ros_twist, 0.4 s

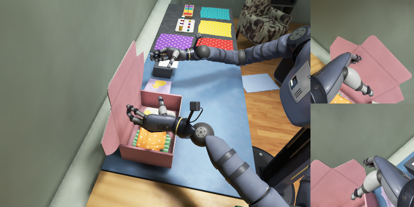R 683 -130 1040, 58 81 -12, 81 -58 2, 96, tips 15 -12 123, 21 106 124, 4 106 125, -12 106 122, -28 103 103. L 678 203 1087, 58 -80 -13, -81 -58 -3, 96, tips 15 12 123, 21 -106 124, 4 -106 125, -12 -107 122, -27 -103 103. Base. Camera 551 648 1588, 14 -66 -73, -98 -19 -1

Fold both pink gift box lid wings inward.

right_twist: {linear: {x: 0.073, y: 0.003, z: 0.002}, angular: {x: 0.18, y: -0.06, z: -0.16}}
right_gripper: {position: 0.096}
right_thumb: {thumb_x: 0.000, thumb_y: 0.000, thumb_z: 0.000}
right_index: {index_x: 0.000, index_y: 0.000, index_z: 0.000}
right_middle: {middle_x: 0.000, middle_y: 0.000, middle_z: 0.000}
right_ring: {ring_x: 0.000, ring_y: 0.000, ring_z: 0.000}
right_little: {little_x: 0.000, little_y: 0.000, little_z: 0.000}
left_twist: {linear: {x: 0.033, y: -0.005, z: 0.008}, angular: {x: -0.19, y: -0.07, z: 0.15}}
left_gripper: {position: 0.096}
left_thumb: {thumb_x: 0.000, thumb_y: 0.000, thumb_z: 0.000}
left_index: {index_x: 0.000, index_y: 0.000, index_z: 0.000}
left_middle: {middle_x: 0.000, middle_y: 0.000, middle_z: 0.000}
left_ring: {ring_x: 0.000, ring_y: 0.000, ring_z: 0.000}
left_little: {little_x: 0.000, little_y: 0.000, little_z: 0.000}
cmd_vel: {linear: {x: 0.000, y: 0.000}, angular: {z: 0.000}}
